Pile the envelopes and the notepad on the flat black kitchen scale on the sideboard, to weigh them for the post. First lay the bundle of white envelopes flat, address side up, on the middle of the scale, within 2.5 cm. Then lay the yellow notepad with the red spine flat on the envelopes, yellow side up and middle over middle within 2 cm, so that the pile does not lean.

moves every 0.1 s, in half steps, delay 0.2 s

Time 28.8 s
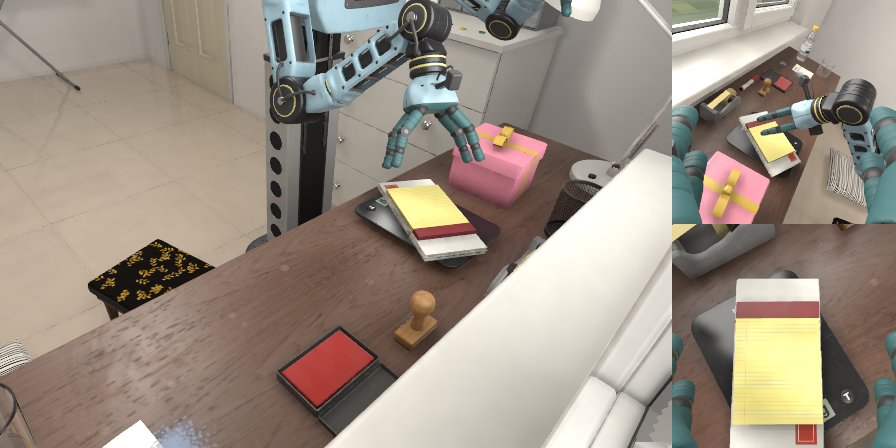C536 R541589420515584448404500472112t519426626i519574626m481574627r481426627e482592477 L587530475457533416412464531112t519566631i519434631m481434631r481566631e612563578

R482470522e546510553
R489486512498502501500e532506534
hold
hold
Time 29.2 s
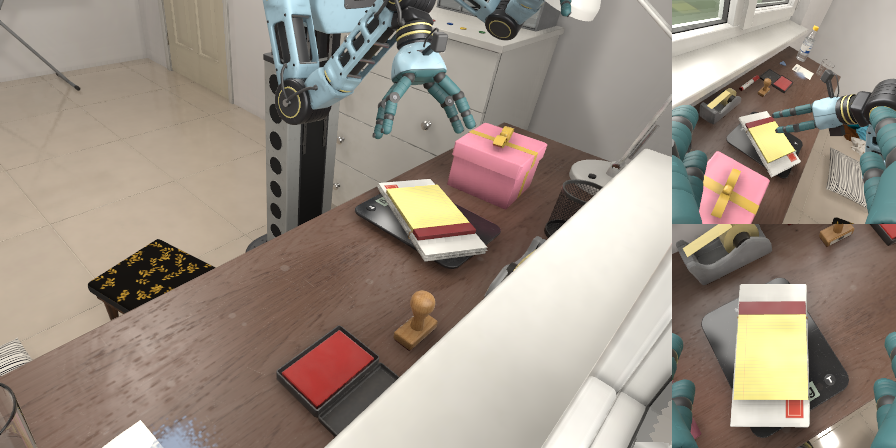C536 R537580425517580443404501472112t519426626i519574626m481574627r481426626e485594482 L587530475457533416412464531112t519566631i519434631m481434631r481566631e612563578

hold
hold
hold
hold
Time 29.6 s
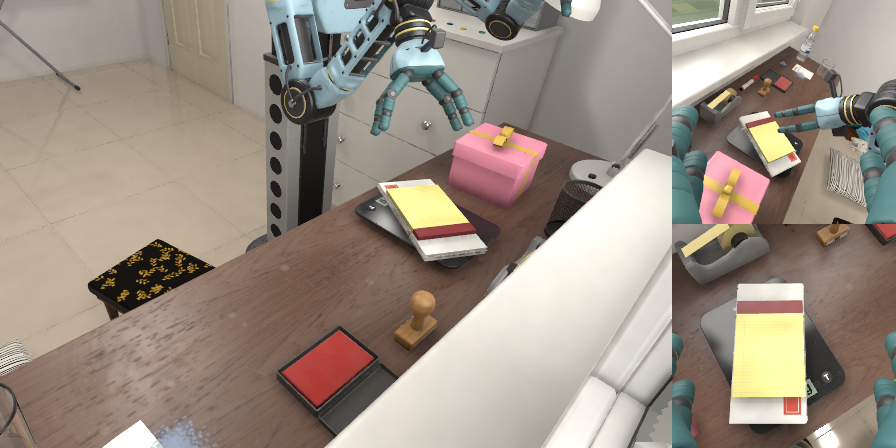C536 R536579426517580443404500473112t519426626i519574626m481574627r481426626e487595484 L587530475457533416412464531112t519566631i519434631m481434631r481566631e612564578

hold
hold
hold
hold
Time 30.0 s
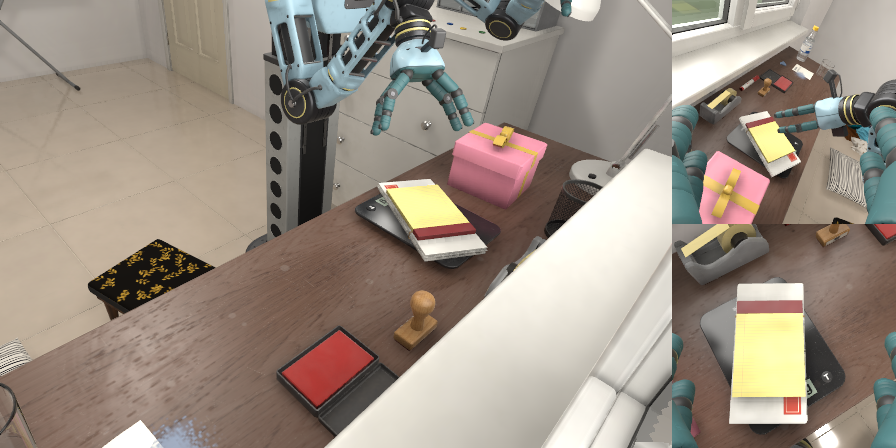C536 R536580426516580443404500473112t519426626i519574626m481574627r481426626e487595484 L587530475457533416412464531112t519566631i519434631m481434631r481566631e612564578

hold
hold
